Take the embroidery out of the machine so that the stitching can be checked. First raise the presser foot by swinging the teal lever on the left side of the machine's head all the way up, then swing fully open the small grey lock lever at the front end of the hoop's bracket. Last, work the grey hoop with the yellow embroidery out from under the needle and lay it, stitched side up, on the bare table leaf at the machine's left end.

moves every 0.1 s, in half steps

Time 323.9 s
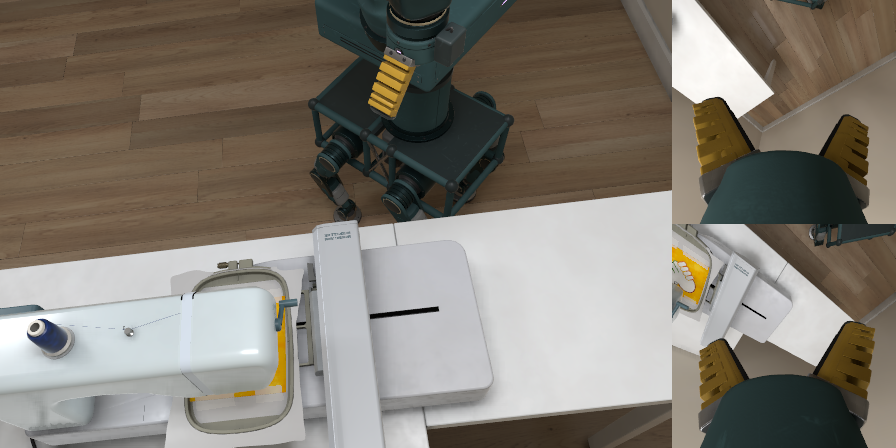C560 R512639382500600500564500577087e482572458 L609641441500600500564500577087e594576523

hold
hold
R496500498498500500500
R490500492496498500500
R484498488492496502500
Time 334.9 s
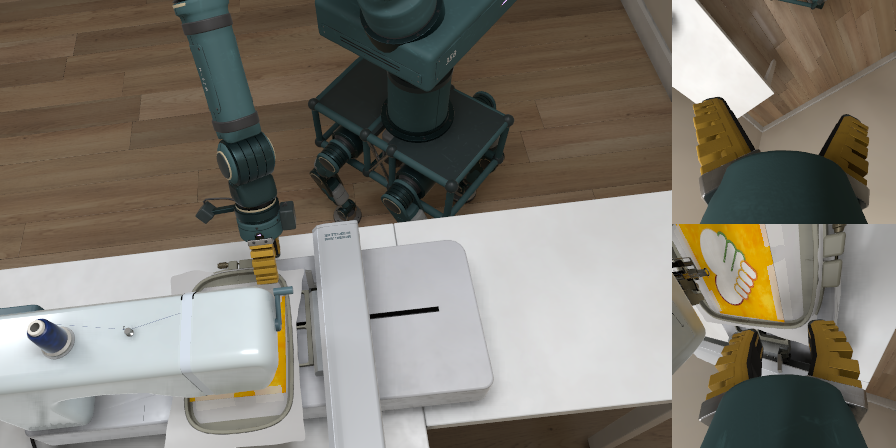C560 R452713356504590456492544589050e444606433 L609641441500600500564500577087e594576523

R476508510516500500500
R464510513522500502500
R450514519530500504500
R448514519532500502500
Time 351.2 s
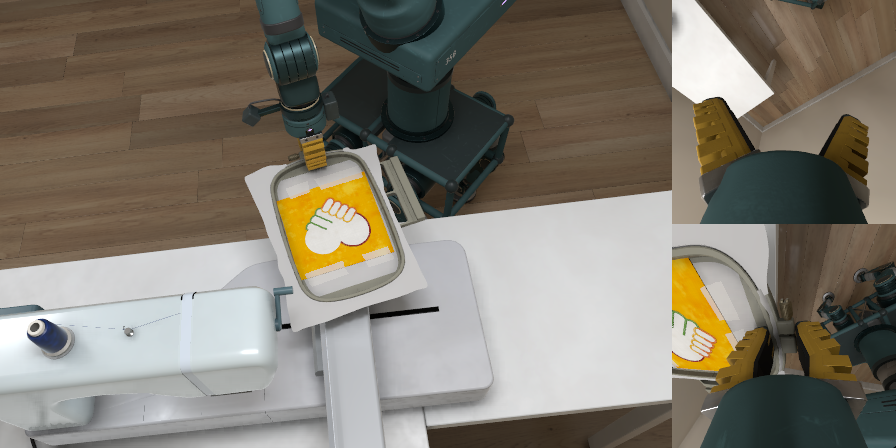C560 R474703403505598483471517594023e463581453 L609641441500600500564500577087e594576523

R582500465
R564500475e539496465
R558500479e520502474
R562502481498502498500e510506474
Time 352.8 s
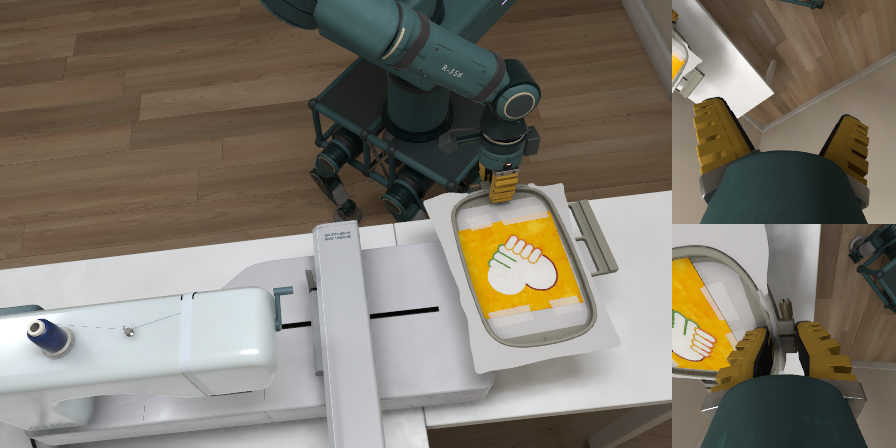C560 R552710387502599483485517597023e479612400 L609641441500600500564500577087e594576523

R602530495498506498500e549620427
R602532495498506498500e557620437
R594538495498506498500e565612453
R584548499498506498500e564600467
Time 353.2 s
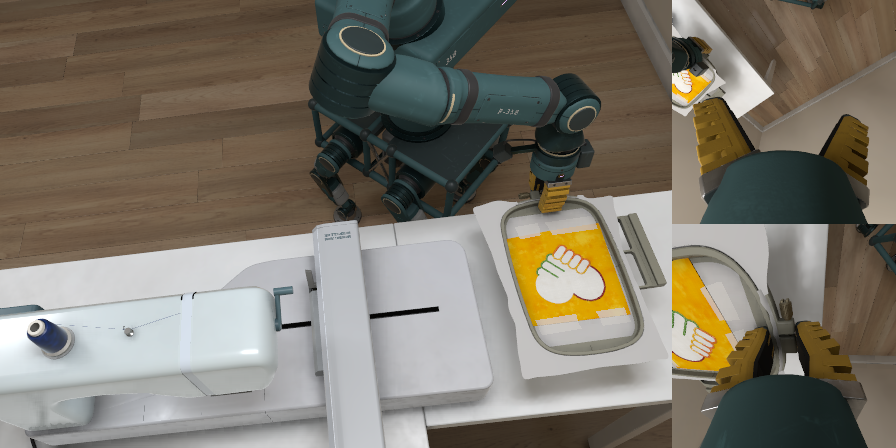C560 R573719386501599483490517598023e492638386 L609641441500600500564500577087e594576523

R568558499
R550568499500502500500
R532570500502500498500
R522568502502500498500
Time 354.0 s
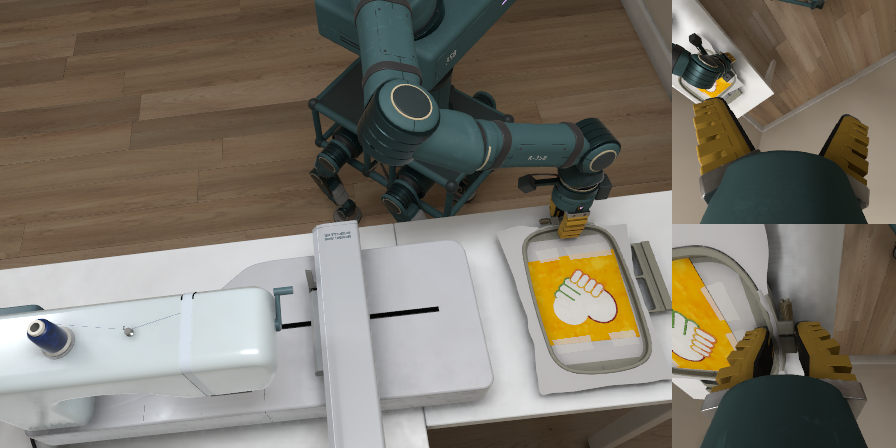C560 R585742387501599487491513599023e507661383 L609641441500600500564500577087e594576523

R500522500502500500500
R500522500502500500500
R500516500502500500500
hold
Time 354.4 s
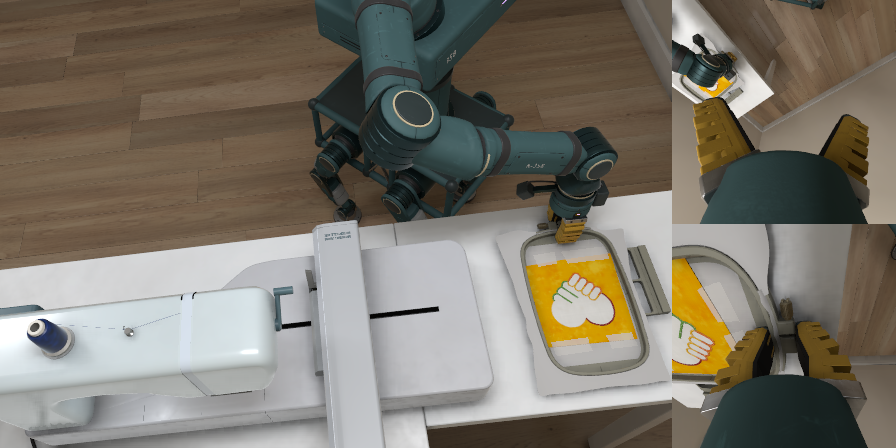C560 R585746387501599489491511599023e508664383 L609641441500600500564500577087e594576523

hold
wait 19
R500500500500500500532
hold
hold
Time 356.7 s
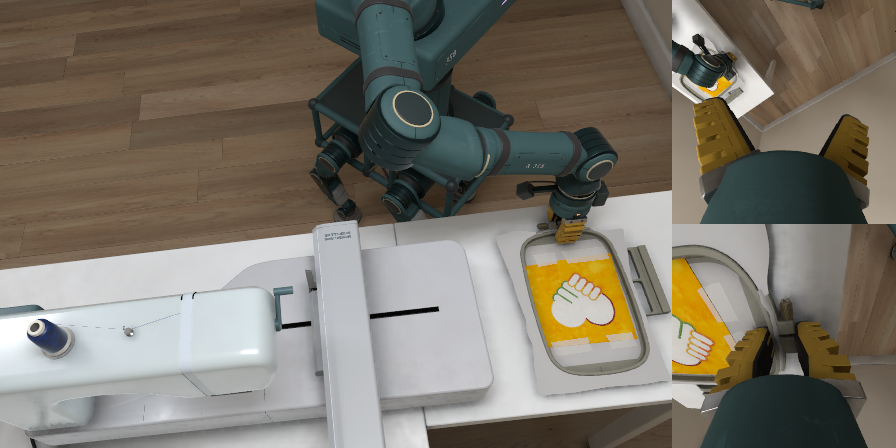C560 R585746387501599489491511599023e507664383 L609641441500600500564500577087e594576523

hold
hold
hold
hold
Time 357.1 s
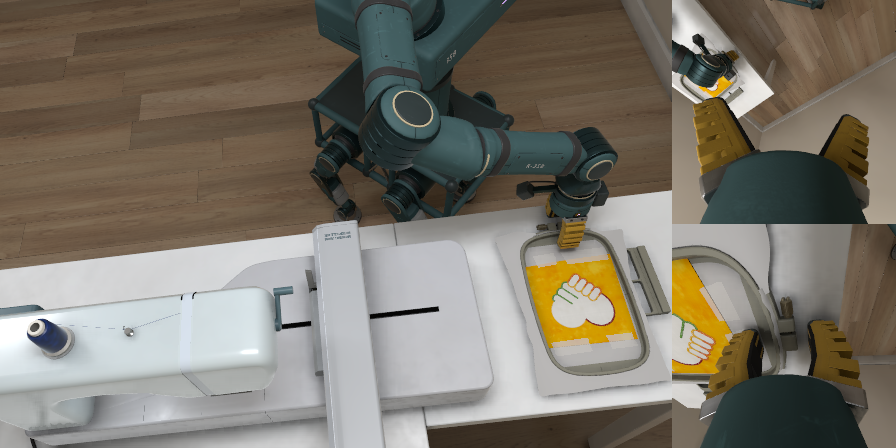C560 R585746387501599489491511599049e507664383 L609641441500600500564500577087e594576523

R500484500
R500460502
R500438506
R498426512
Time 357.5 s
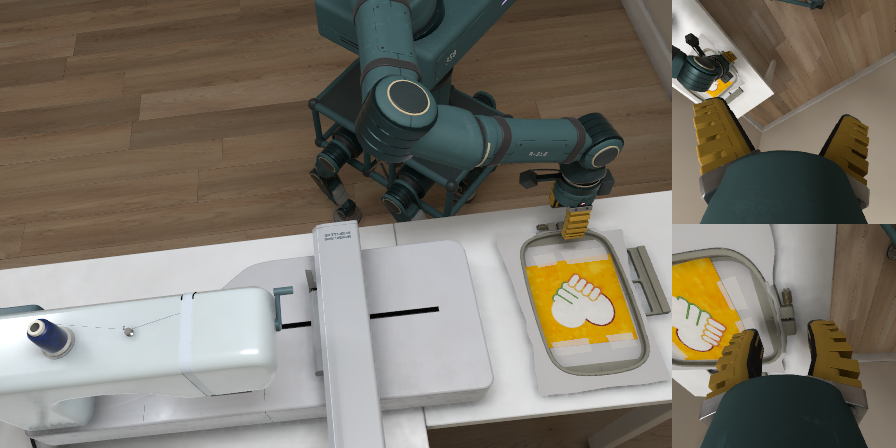C560 R585736388501599489491511599049e506659383 L609641441500600500564500577087e594576523

R498422518
R498422524500500500500
R498436522
R498454516
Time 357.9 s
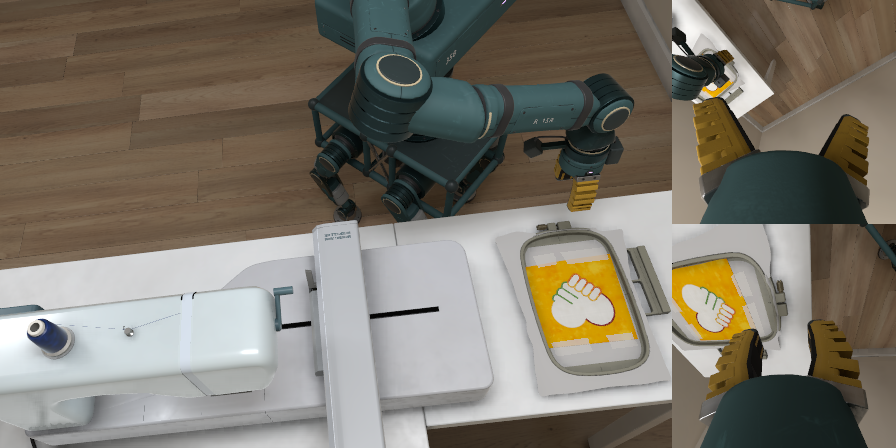C560 R584720392501599488491512599049e504648384 L609641441500600500564500577087e594576523

R500476508
hold
hold
hold
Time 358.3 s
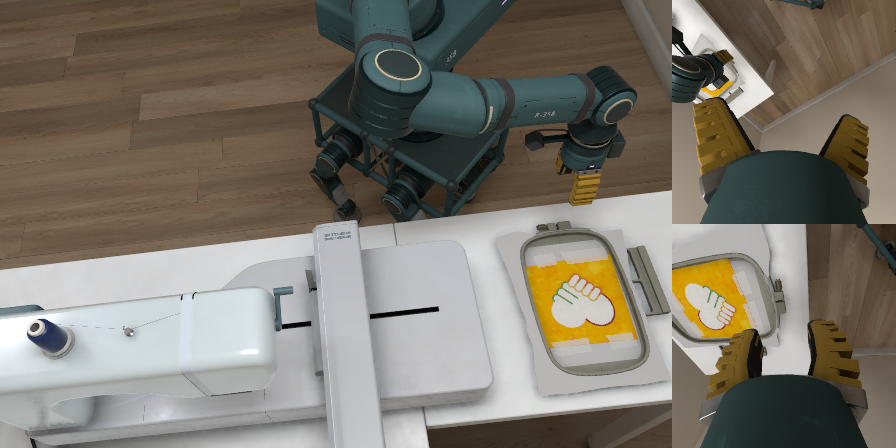C560 R584719393501599489491511599049e504646384 L609641441500600500564500577087e594576523

hold
hold
hold
hold
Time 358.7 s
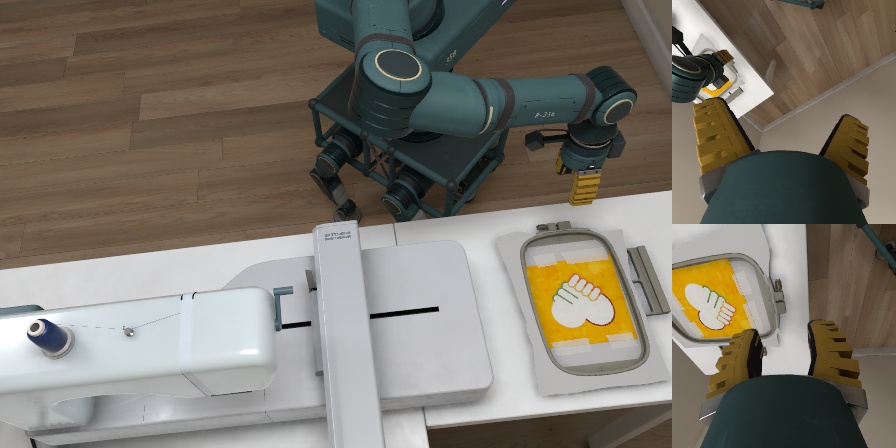C560 R584719393501599489491511599049e504646384 L609641441500600500564500577087e594576523

hold
hold
hold
hold
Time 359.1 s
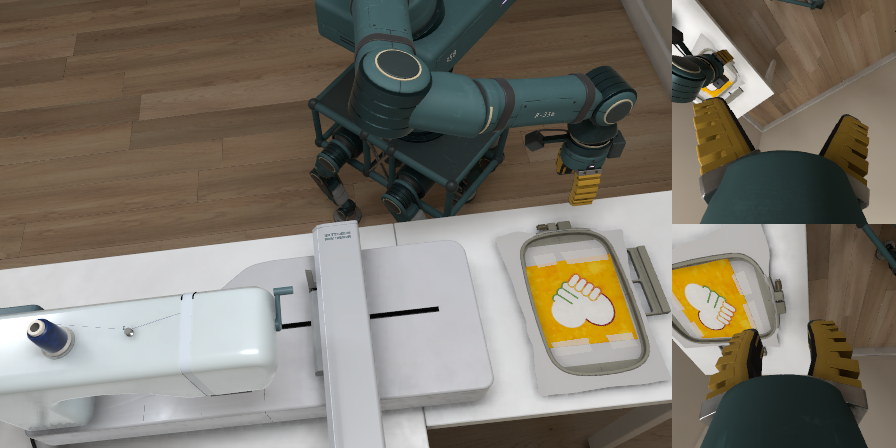C560 R584719393501599489491511599049e504646384 L609641441500600500564500577087e594576523

done
